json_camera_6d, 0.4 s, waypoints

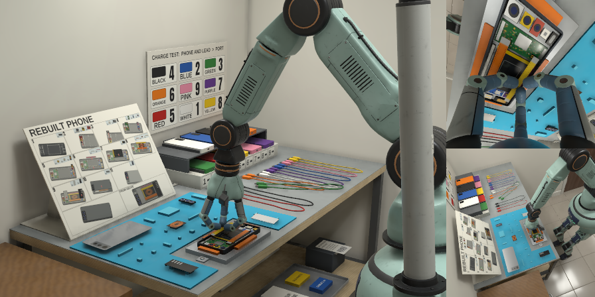R -2 201 1506, -7 95 30, -83 -22 51, 9, tips 0 -13 132, 11 6 132, -10 6 131. Base. Camera 614, 1 -96 -26
{"arm": {"position": [-0.002, 0.201, 1.506], "rotation": [-0.550, 0.210, -0.809, -0.832, -0.221, 0.508], "gripper": 0.009, "thumb": [0.000, -0.013, 0.132], "index": [0.011, 0.006, 0.132], "middle": [-0.010, 0.006, 0.131]}, "base": [0.000, 0.000, 0.000]}

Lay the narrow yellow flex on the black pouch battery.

{"arm": {"position": [-0.002, 0.207, 1.509], "rotation": [-0.552, 0.209, -0.807, -0.831, -0.221, 0.511], "gripper": 0.009, "thumb": [0.000, -0.012, 0.132], "index": [0.011, 0.007, 0.132], "middle": [-0.010, 0.006, 0.131]}, "base": [0.000, 0.000, 0.000]}
